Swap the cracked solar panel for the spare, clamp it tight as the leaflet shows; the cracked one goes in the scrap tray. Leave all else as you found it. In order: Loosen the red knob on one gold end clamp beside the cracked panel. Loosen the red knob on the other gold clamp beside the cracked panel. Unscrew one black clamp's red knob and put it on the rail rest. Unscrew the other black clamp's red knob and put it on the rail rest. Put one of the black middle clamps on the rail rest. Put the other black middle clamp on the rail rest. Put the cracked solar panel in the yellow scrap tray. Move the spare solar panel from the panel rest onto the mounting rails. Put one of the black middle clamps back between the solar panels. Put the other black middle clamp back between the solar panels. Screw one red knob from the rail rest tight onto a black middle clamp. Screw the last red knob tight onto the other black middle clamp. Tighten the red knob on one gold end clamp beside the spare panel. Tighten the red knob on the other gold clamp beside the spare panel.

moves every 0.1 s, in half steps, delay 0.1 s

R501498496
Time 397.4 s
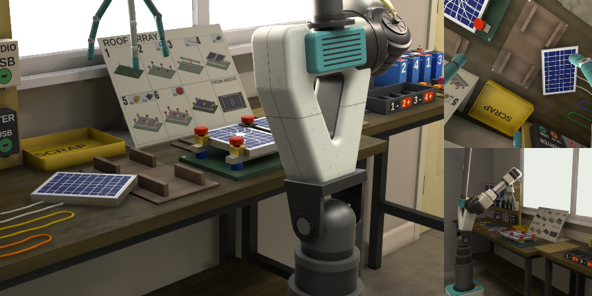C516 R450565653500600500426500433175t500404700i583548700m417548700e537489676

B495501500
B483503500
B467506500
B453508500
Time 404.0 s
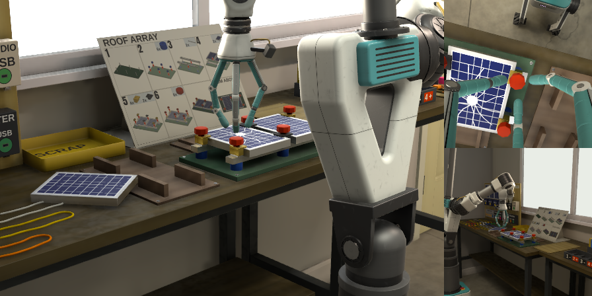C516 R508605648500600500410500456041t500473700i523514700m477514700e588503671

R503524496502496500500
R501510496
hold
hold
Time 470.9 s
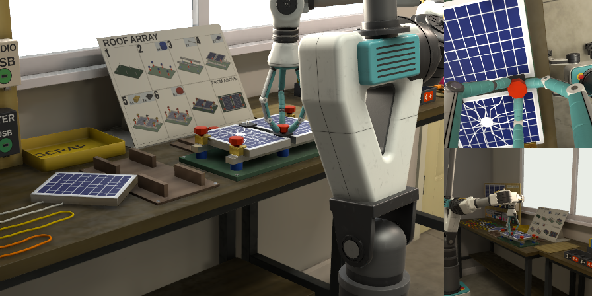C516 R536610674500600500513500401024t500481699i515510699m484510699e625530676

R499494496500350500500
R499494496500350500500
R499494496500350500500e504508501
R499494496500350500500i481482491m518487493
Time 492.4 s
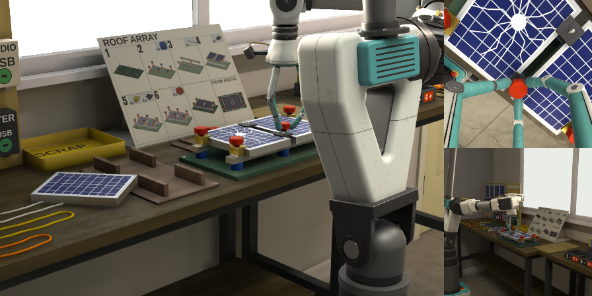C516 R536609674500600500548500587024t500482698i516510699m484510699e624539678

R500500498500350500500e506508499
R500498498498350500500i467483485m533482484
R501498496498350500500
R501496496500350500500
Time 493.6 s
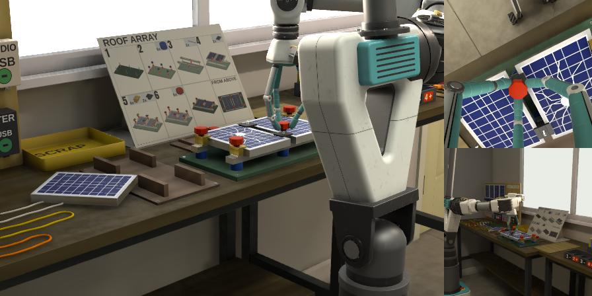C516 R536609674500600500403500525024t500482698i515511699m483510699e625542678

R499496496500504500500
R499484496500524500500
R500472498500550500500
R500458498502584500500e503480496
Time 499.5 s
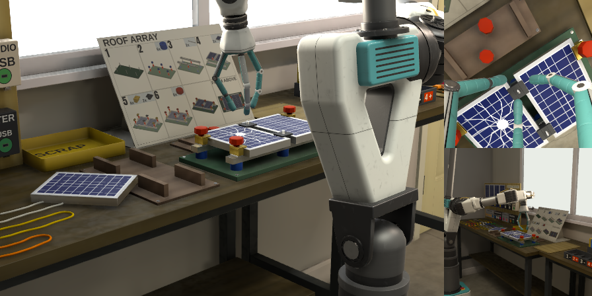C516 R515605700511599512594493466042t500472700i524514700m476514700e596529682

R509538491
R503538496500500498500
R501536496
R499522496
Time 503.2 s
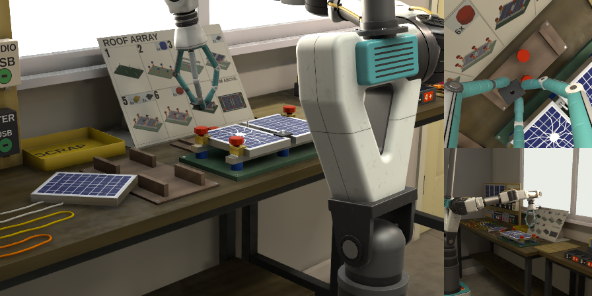C516 R487605714517598508584490446025t500478699i511507697m482512699e560531676

R494566501
R498574498t500504499i500501500m504494498
R501572496i501500500m503494499
R503560496t500503499i501501500m503495499
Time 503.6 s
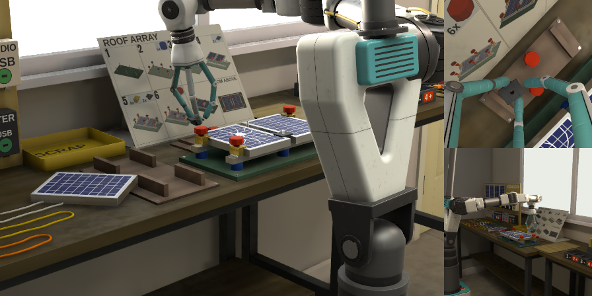C516 R486616715517598509583490446028t500478700i514508698m482512699e557537676

R501544496t500502499i502501500m502496499
R501530496i502501501
R501520496t500501500i500500501m501498500
Rt500501500i499499500m500500501
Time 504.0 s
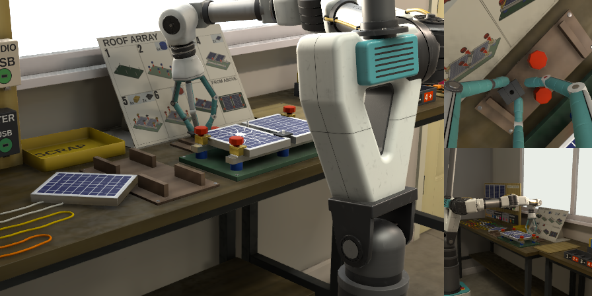C516 R486624715517598509583491446030t500477699i516509699m481512700e557541677

Rt500499500i499500499m499501500
Rt500499500i501501499m499501500
R500498498t500498500i503501500m498501499
Rt500497500i503502500m497501500
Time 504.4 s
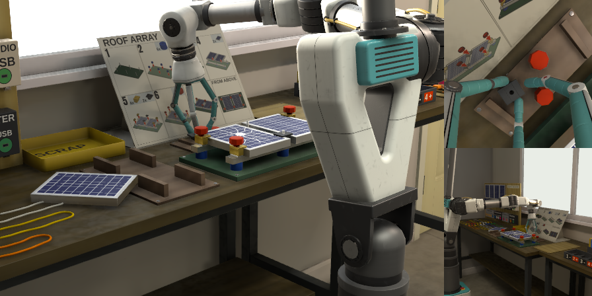C516 R486625715517598509583491446032t500476699i516509698m480513700e557542677

Rt500495500i507504501m496502500
Ri507504501
Rm498500500
hold
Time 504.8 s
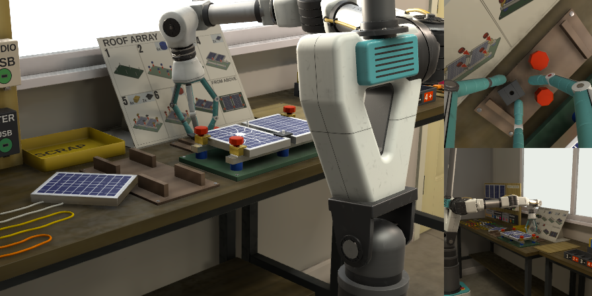C516 R486625715517598509583491446044t500471700i524514699m475515700e557542677

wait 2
R501482496
R501466496i501501500
R501442496
R501428496
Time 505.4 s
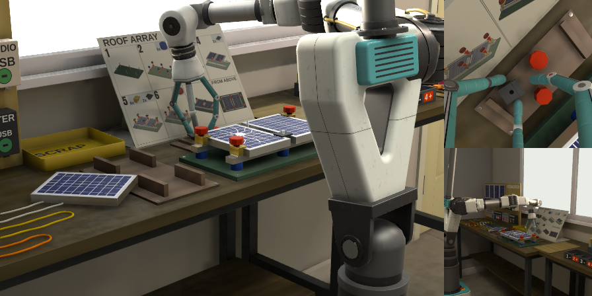C516 R486622715517598509583491446044t500471700i524514699m475514700e557540677

R500422498
R503424496m501499499
R512432490500498500500t500501500i499499500
R526440478498496500500
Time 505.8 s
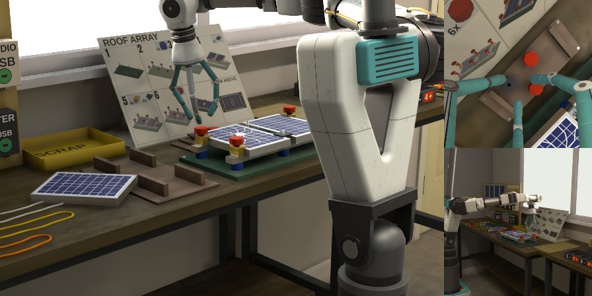C516 R486612715517598509583491446045t500471700i525515699m476514700e558536677

R553450458498492500500
R578458439498488500500m499501500
R599468424500486500500
R612476414500484500500e630480520
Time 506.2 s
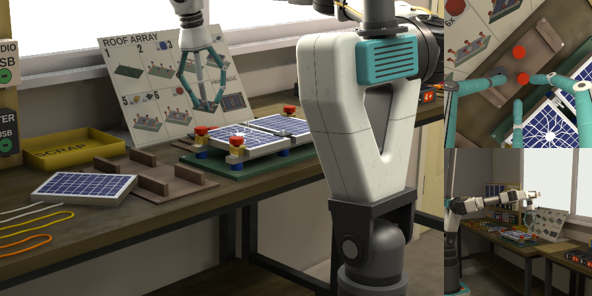C516 R492604710516598509585491449043t500472700i524514699m476513699e567530679

R617486411500486500500e629484514
R619492409498486500500
R619498407498486498500
R619500407498486498500
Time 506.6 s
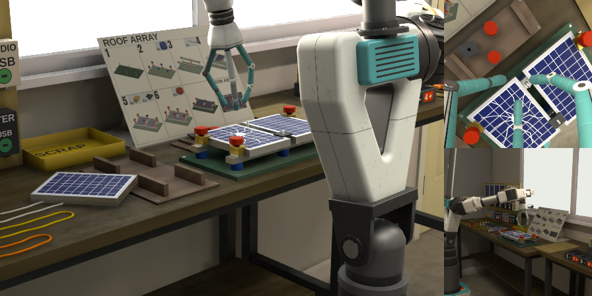C516 R513601695515598512590492457043t500472700i524514699m476514699e594527681

R617502409498484498500
R610506416498486498500
R590516431498486498500e587518489
R567524447498490498500e566514490
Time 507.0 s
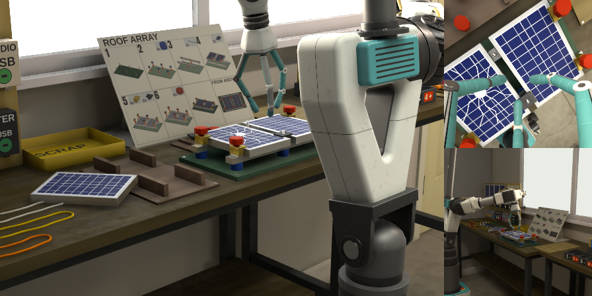C516 R530601683514598513593492464043t500472700i524514699m476514699e608529680

R540534466e539518496
R519540481e520518499
R507544491
R501542496
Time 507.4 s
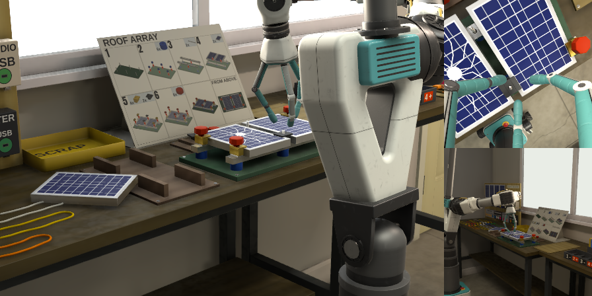C516 R538606676514598513594491468043t500472700i524514699m476514699e616531679

R500532498
R501520496500498500500
R501510496
hold
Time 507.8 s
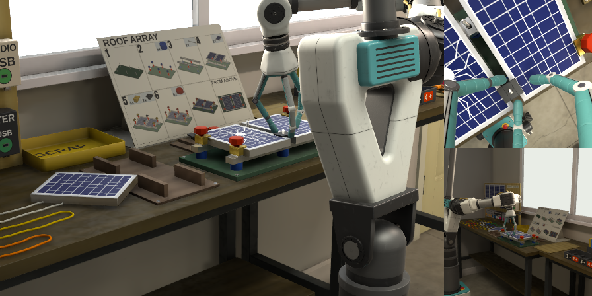C516 R539613676514598513594490469043t500472700i524514699m476514699e616533680

R498500498
Rt500503500i498499500m502499500
Rt500505500i496498500m503498500
Rt500505500m503498500
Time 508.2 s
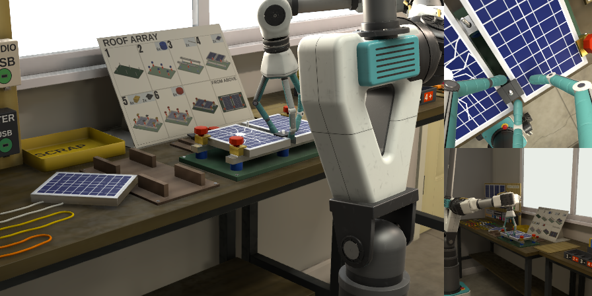C516 R539613676514598513595490469041t500474699i523513699m476514699e615534680

Rt500504500i496498500m503498500
Rt500501500i500499500m500500501
Rt500510497i489493497m512493497
Rt500515495i483490494m518489494
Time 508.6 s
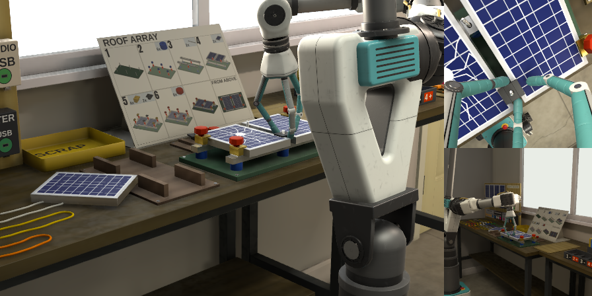C516 R538613676514598513595490469034t500477700i520511699m478512700e615534680

Rt500511496i488494496m513492495
Rt500511497i495498499m511490496
Rt500510498i502501502m509490497
Rm509489497
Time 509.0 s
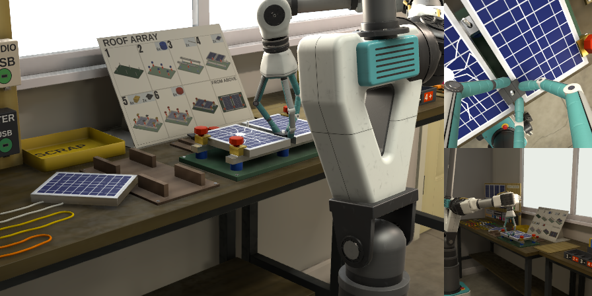C516 R538613676514598513595490469021t500479698i507504695m482513699e615534680

Rt500509498i504502502m508490497
Rt500507498i506503502m506490497
Rt500506499i507504503m504491498
Rt500505499i503502501m503493498
R501492496t500503499i503502501m502496499
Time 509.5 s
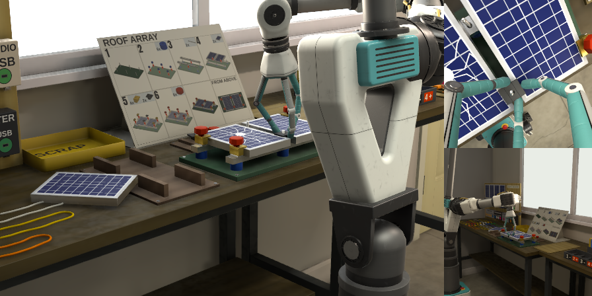C516 R538613676514598513595490469026t500479699i512507697m481512699e615534680

R501482496t500503499m502497499
R501468496i503502501
R501458496t500506499i499500500m505495499
R500452498t500510498i494497498m509493497
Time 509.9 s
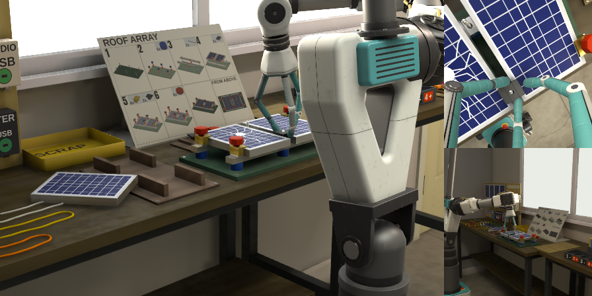C516 R539612676514598513595490469029t500478699i515508698m480512699e616533679

R500448498t500511497i492496497m511492496
R495448503500506500500t500508498i496498499m509493497
R487452516500514502500t500505499i502501501m505492498
R474462538500526502500t500503499i505503502m502492498
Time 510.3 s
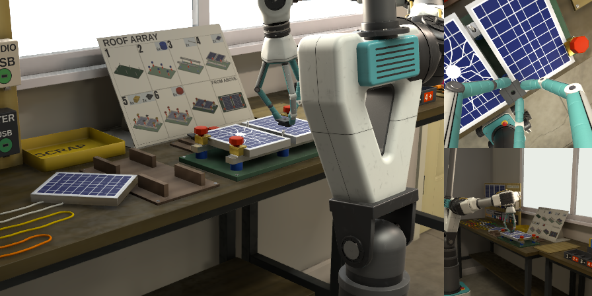C516 R538603677514598513594491468023t500480699i510506697m482514699e616530679

R459472569500538502500t500502500m501493499e465486505
R445480595500548502500i504502501m501495499e442484507
R434488613500552500500t500502500i503502501m502497500
R429496623500554500500
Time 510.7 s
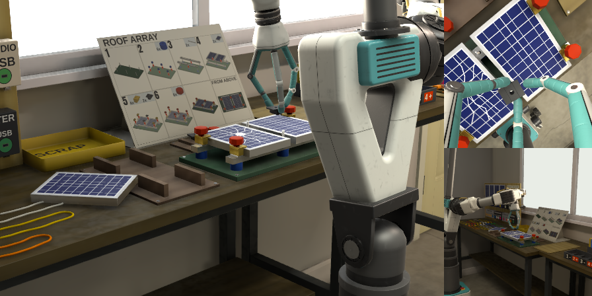C516 R533599685515598509587491452029t500479700i514508698m479512699e611528680

R426500628500554500500t500502499i502501500m502498499
R428508627500554500500i502501500
R431514621502554498500
R440526604504552499500i499499500m505496499
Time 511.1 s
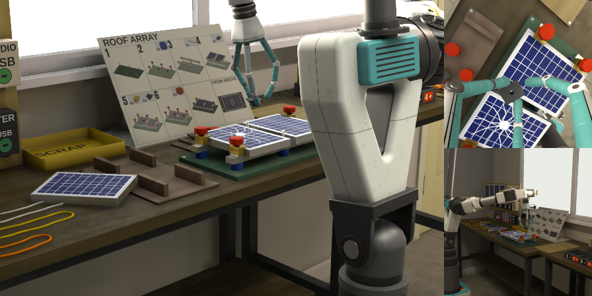C516 R522599706518598503569490428031t500479699i517510699m479512700e595528681

R451534582504544499500t500507498i493496498m510493497
R467544554504532499500t500511497i488493496m515490495
R484552528t500512496i489493496
R495562509504508501500t500509498i497498499m509490497
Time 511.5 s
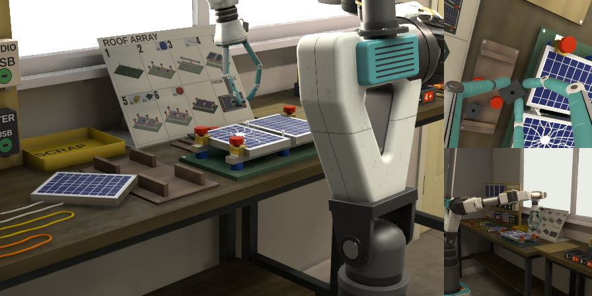C516 R513604720519598498548489413024t500480699i511507697m482513699e580532681

R498568500t500506499i505503502m504490498
R500570498t500504500i508505503m502491499
R500566498t500503499i508506503m501492499
R501558496t500503499i504502501m501495499
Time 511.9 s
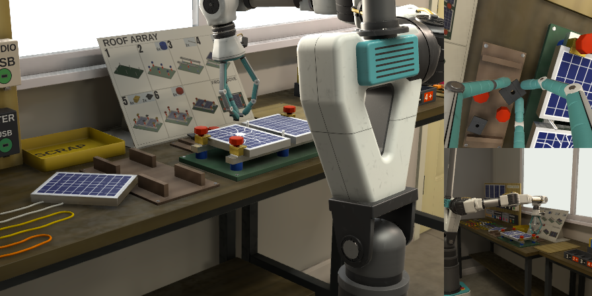C516 R512616722519598499545490411027t500479700i513508698m481512699e578538682

R501544496t500502499m502497499
R501530496i501500500
R500516498t500503499i500499500m505496498
Rt500502500i499500500m502498499e494500499
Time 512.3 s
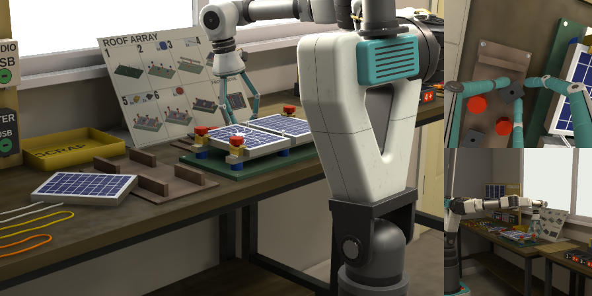C516 R512624722519598499545490411030t500479699i516509698m479512700e578541683

Rt500501500i499500500m499500500
Rt500499500i501501500
Rt500498500i502501500m498500500
Rt500497500i503502500m498501500
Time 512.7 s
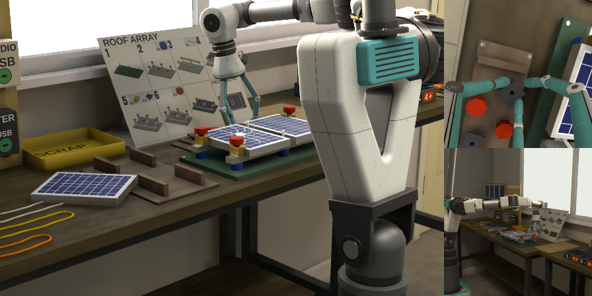C516 R512625722519598499545491411030t500478699i515509698m479513700e578540683

Rt500497500i503502500m497501500
Rt500495500i507504500m496502500
Ri506503501m498501500
Rt500497500i505503501
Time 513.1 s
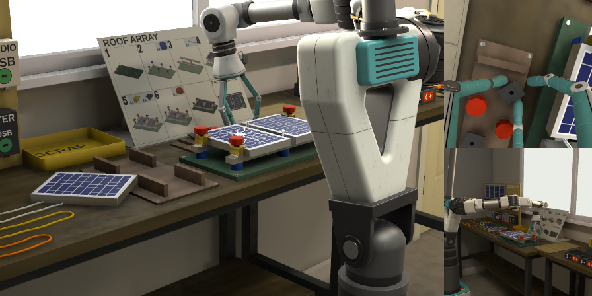C516 R512625722519598499545491411041t500473700i521513699m475515700e578540683

hold
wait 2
R501482496
R501466496
R499440496
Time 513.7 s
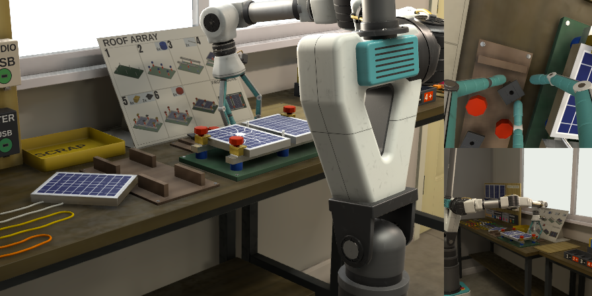C516 R512623722519598499545491411045t500471700i524514699m474515700e578540683

R499424496
R498418498
R500418498
R501428496
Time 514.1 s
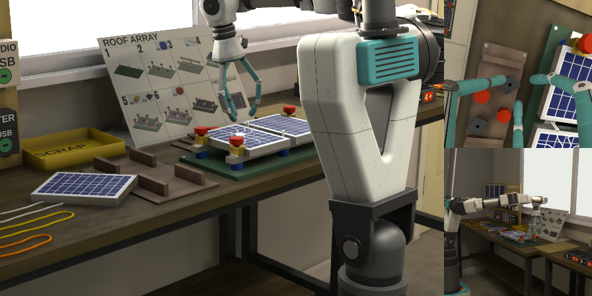C516 R512613722519598499545491411045t500471700i524514699m474515700e579536682

R501434496t500497500i503501500m498501500
R502444490500498500500t500492500i508504500m493504500
R500452484500496502500t500487500i512507500m489506500
R501462470498492502500t500484500i515509500m486508500
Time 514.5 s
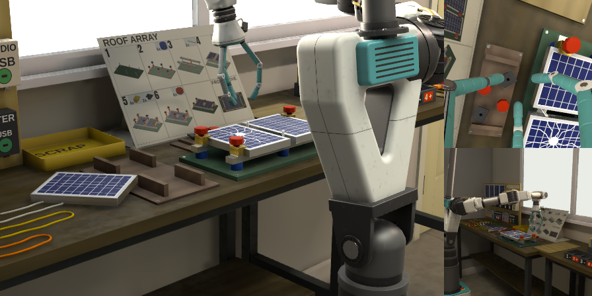C516 R512603722519598499545491411055t500466700i529517699m470517700e578531681

R499470455497490504500t500483500i515509500m485509500
R497480439499490506500t500483500i516509500m484509500
R497488427499490508500t500483500i515509500m484509500
R499494415498490510500t500483500i515509500m485509500
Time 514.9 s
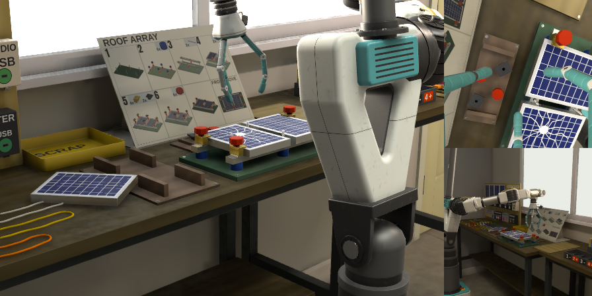C516 R512598715516599500550491414100t500444700i549528700m452528700e582529681

R498496409498488510500t500483500i515509500m485509500
R498496405498488512500t500483500i515509500m485509500
R498496405498488512500t500483500i515509500m485509500
R496496404498488512500
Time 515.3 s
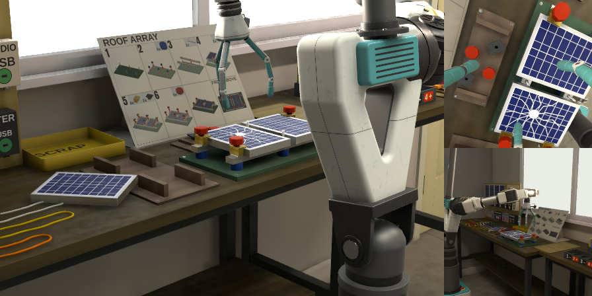C516 R511598699509600500557495418151t500418700i571541700m429541700e592529682

R496498404498488510500e533498499
R496498406498488510500
R498498411499490508500
R498504423499490508500
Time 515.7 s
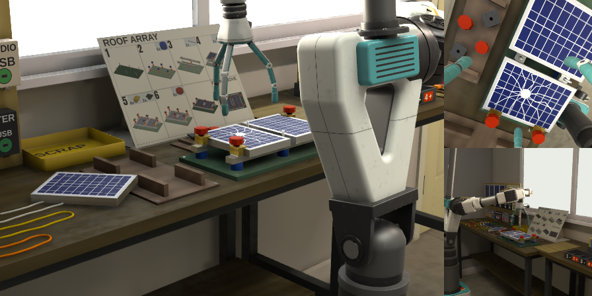C516 R510598685504600501562498422162t500412700i576544700m424544700e596528681

R500510435499490508500
R499520453499490506500
R499524465497492504500
R499522480
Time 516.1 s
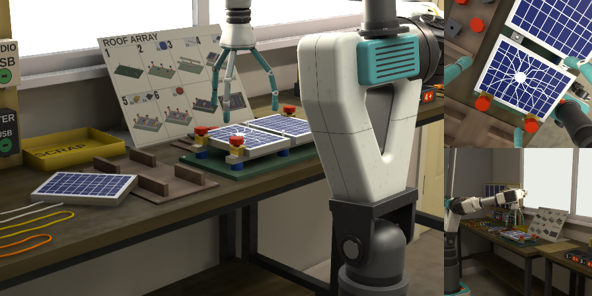C516 R510600677500600501566500425162t500412700i576544700m424544700e598529681

R500516490
hold
R501502496
hold
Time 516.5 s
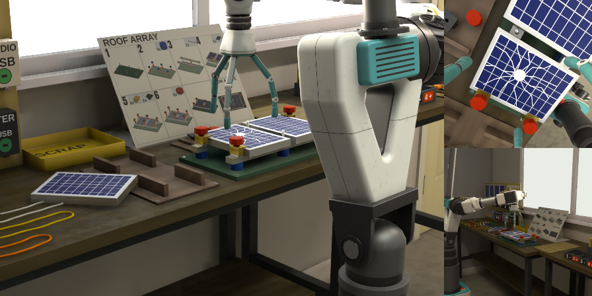C516 R510603675500600500567500426162t500412700i576544700m424544700e598531682

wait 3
R498500498502498500500
R498514498
R498532498
R500548498
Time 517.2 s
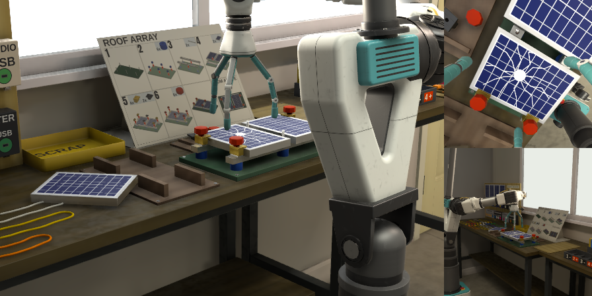C516 R509605675500600500567500426163t500412700i576544700m424544700e598531682

R500556498
R500552498
R500540498
R500526498
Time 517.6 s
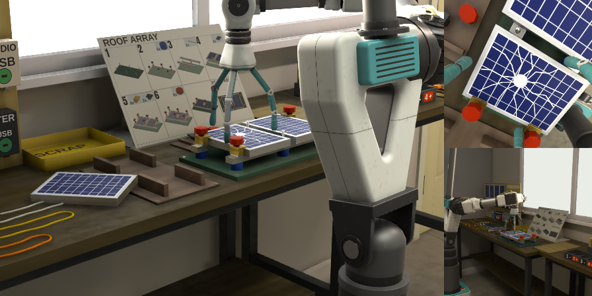C516 R509612675500600500568500426162t500412700i576544700m424544700e598534683

R501512496
hold
hold
hold
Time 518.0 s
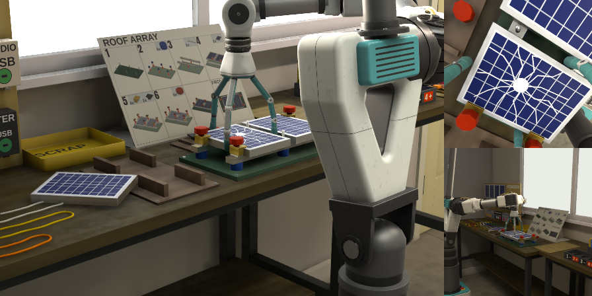C516 R509616675500600500568500426162t500412700i576544700m424544700e598536683

Rt500504500i497497500m503498500
hold
Rt500504500i497498500m503498500
Rt500504500i496498500m503498500
Rt500499500i500501500
Rt500504501i494497502m506497502
Rt500514502i481489503m518490503
R500498498t500524503i469482504m529483504
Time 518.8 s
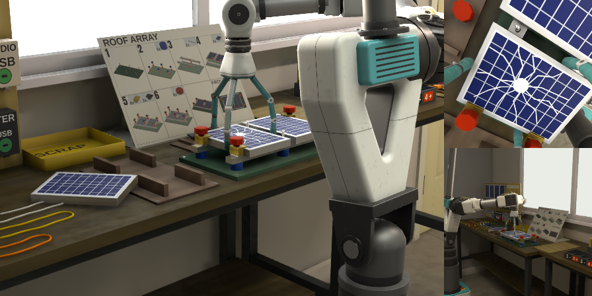C516 R509616675500600500567500426155t500416700i573542700m428542700e598536683

Rt500525503i467482503m532481503
Rt500522503m533482503
Ri467484503
Rt500520502m534484503
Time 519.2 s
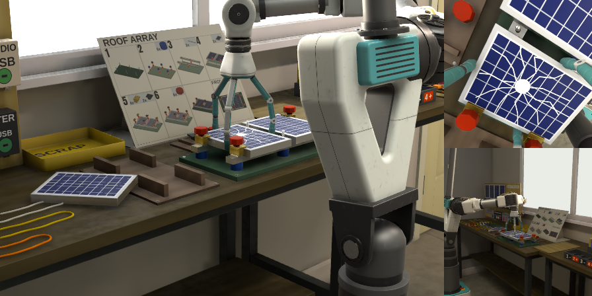C516 R509616675500600500568500426148t500422700i571540700m429540700e598536683

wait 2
R499496496505502495500
R497490495510502489500i466484503
R495484493517500482500e450472496
R495480493522500477500e440462493
